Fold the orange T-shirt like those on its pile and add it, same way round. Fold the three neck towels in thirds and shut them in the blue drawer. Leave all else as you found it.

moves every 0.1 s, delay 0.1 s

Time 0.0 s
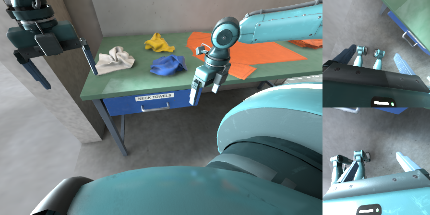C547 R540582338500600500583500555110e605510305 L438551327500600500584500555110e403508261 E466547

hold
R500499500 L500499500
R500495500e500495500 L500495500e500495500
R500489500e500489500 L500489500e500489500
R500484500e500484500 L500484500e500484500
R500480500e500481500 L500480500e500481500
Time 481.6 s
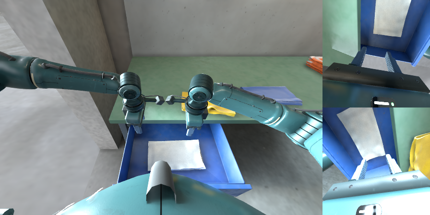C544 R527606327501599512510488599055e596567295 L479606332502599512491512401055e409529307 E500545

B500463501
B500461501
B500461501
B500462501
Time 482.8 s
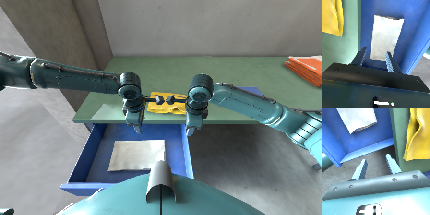C544 R527606327501599512510488599055e596567295 L479606332502599512491512401055e408529307 E500545

B500478500
B500481501
B500486501
B500490500
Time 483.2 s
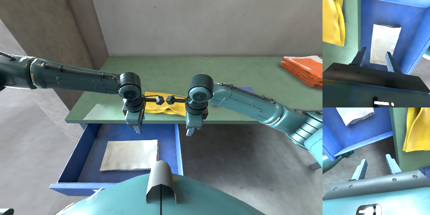C544 R527606327501599512510488599055e596567295 L479606332502599512491512401055e408529307 E500545

B500493500
hold
hold
hold
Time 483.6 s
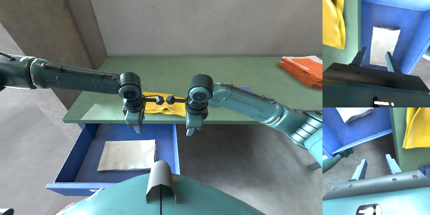C544 R527606327501599512510488599055e596567295 L479606332502599512491512401055e408529307 E500545

R499501504500501500500e498503503 L500501505
R499502509e496504504 L500501510500501500500
R499502515500502500500 L500502516500502500500
R498501520500503500500 L500502521500502500500
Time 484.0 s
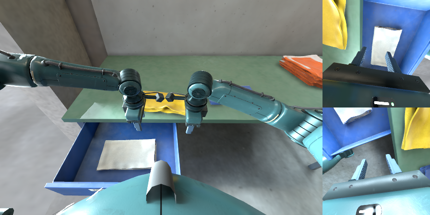C544 R527605331502599512511488599055e595566297 L479605336502599512489512401055e409529307 E500545

R497504524500504500500 L500504525500502500500
R497505529500505500500 L500504530500503500500
R497505530500505500500 L500505533500503500500
R497504530501505500500 L500505533501503500500
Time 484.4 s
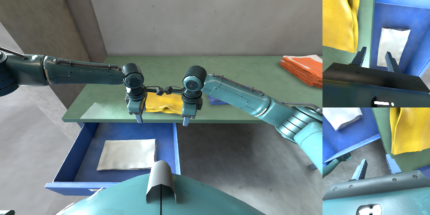C544 R526607343502599511518489598055e589565300 L479607348502599511485511402055e413532309 E500545

R497504528501505500500 L500503529501503500500e513502505
R497504524501504500500 L500503525
R498503519500503500500 L500502521501502501500
R498502516500502500500 L499503517
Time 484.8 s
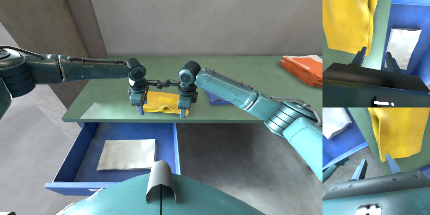C544 R525608352503599511524488596055e584564303 L479608359503599512483512402055e418533311 E500545

R498501512501502500500 L500501513500501500500
R499501508 L500501509
R500501504 L500501505
hold
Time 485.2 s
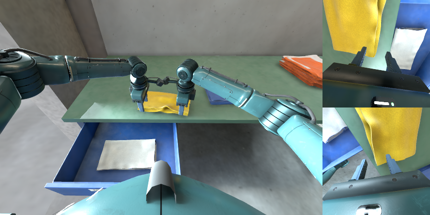C544 R524609357504599512526488596055e581564304 L479608364502599511481512403055e421535312 E500545

hold
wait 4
R500501499
hold
R500500500
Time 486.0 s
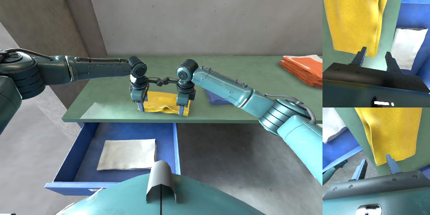C544 R524609357504599512526488596055e581564304 L479608364502599512481512403055e421535312 E500545

hold
R500500500
R499503500 L500503500
R499507501 L500508501
R499512502 L500512502
R498515502500499501500 L501515503
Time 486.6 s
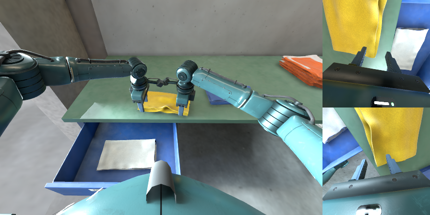C544 R524611357504599512526488596055e580565304 L479611364502599512481512403055e422537312 E500545

R498514501 L501514502501499500500
R499511501 L501511502
R499508501 L500509501
R499506501 L500507501
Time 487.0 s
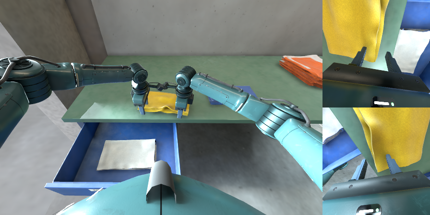C544 R523616358503599512525488596055e580567303 L479616365502599512482513402055e423539312 E500545

hold
R500501500
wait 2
R500501500 L500501500
R500502500
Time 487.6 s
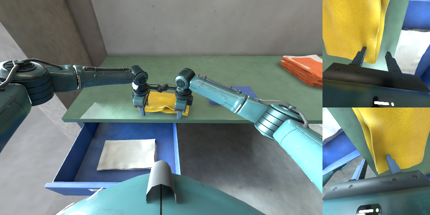C544 R523618358503599512525488596055e579567303 L479617366502599513482513403055e423540312 E500545

L500502501
R500502500 L500502501
R500502500499499500493 L500502500500500500492
L500501500
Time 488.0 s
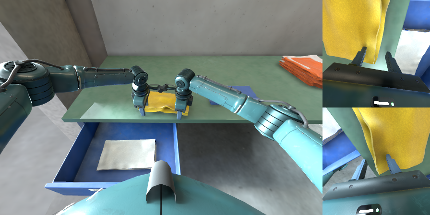C544 R523618358503599512525488596050e579568303 L479618366502599513482513403052e423541312 E500545

R500501500500500500500
L500502500
R500502500500500500492 L500502500499500500493
hold
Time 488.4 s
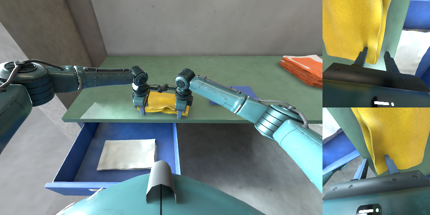C544 R523618358503599512525487596044e579568303 L479618366502599513482513403043e423541312 E500545

R500502500499500500500 L500502499
hold
R500502499499500500493 L500503499500500500492
hold
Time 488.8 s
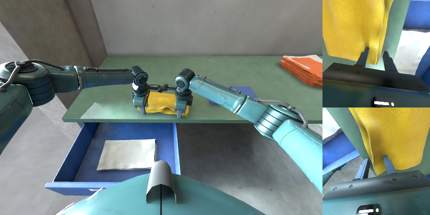C544 R523619359503599512525488596036e579568303 L479618366502599513482513403036e424541313 E500545

R500503499
hold
R500503500499500500497 L500503500
R500503500499500500490
L500503499499500500490
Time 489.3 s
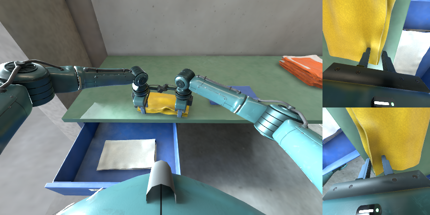C544 R523619359503599512525488596026e579568304 L480618366503599513482513403033e424541313 E500545

L500503499499500500490
hold
L499504499
R500503499500500500492 L499504499499500501493
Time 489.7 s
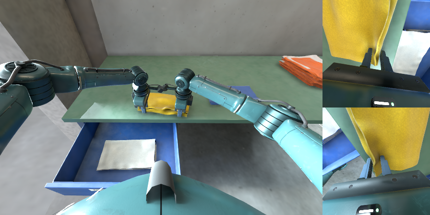C544 R523619359503599512525488596024e579568304 L480618366503599513482514403024e424541313 E500545

hold
hold
hold
R500503499499500500491 L499504499499500500491
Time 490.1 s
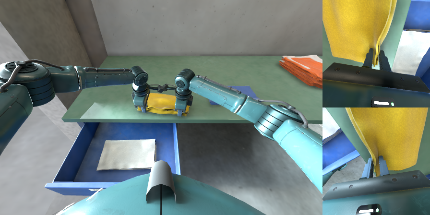C544 R523618359503599513525487596017e579568304 L480618366502599513482514403018e424541313 E500545

R500503499499500500491 L499503499499500500491
R500504499499500500494 L500504498499500500494
R500504499499500500494 L500504499499500500494
L499504499499500500495
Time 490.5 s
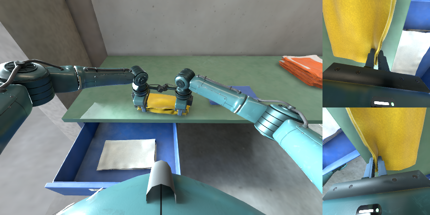C544 R523618359503599513525487596008e579567304 L480618366503599514482514403009e423541313 E500545

R499505499 L499505499498500501495
hold
R500504499 L500505498
L499504498
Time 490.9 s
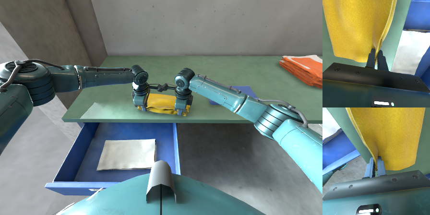C544 R523618359503599512525487596008e579567304 L480617367502599513482513402008e424541313 E500545

R500504499
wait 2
R500501501499499500500 L499502500500500500500
R501498502500498500500 L499499501
R501494503500498500500 L499495503
